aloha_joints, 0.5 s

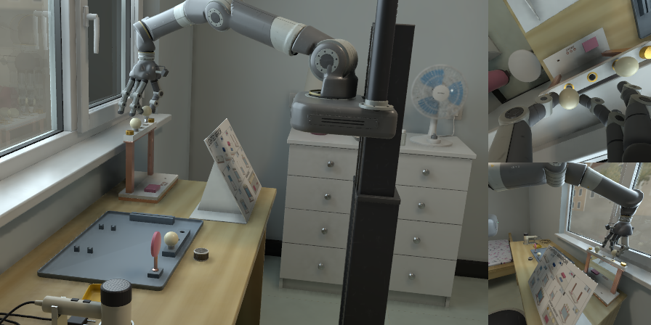R joints 18 67 -26 45 -1 87 -122, 725 -343 300, -1 0 -100, 49 87 0, 34, tips 0 -31 176, 30 94 177, 0 27 178, -30 94 176. Torso joints 903. Base. Camera 86 1724 653, 12 -96 -25, -99 -14 5
[0.309, 1.163, -0.451, 0.779, -0.013, 1.518, -2.132, 0.23, 0.000, -0.031, 0.176, 0.030, 0.094, 0.177, 0.000, 0.027, 0.178, -0.030, 0.094, 0.176, 0.903, 0.000, 0.000, 0.000]

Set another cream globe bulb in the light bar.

[0.308, 1.172, -0.446, 0.785, -0.006, 1.497, -2.124, 0.13, 0.000, -0.023, 0.174, 0.030, 0.094, 0.177, 0.000, 0.016, 0.175, -0.030, 0.094, 0.176, 0.903, 0.000, 0.000, 0.000]
